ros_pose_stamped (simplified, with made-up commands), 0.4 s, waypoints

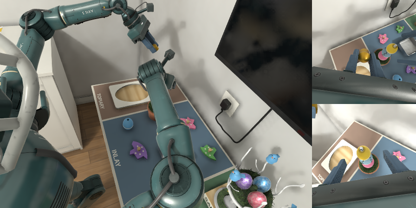R 534 211 242, 52 48 -71, 67 -74 0, 90. L 564 354 310, 59 -35 -73, -63 -76 -15, 26. Base. Camera 227 -232 689, 38 57 -73, 89 -45 11
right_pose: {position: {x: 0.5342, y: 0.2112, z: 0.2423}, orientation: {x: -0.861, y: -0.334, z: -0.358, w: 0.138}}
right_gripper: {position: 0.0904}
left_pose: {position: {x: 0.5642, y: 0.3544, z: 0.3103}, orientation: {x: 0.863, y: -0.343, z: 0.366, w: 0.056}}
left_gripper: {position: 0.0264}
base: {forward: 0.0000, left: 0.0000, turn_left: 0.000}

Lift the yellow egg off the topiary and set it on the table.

right_pose: {position: {x: 0.5546, y: 0.2296, z: 0.2136}, orientation: {x: -0.861, y: -0.334, z: -0.358, w: 0.138}}
right_gripper: {position: 0.0524}
left_pose: {position: {x: 0.5641, y: 0.3546, z: 0.3102}, orientation: {x: 0.863, y: -0.343, z: 0.366, w: 0.056}}
left_gripper: {position: 0.0005}
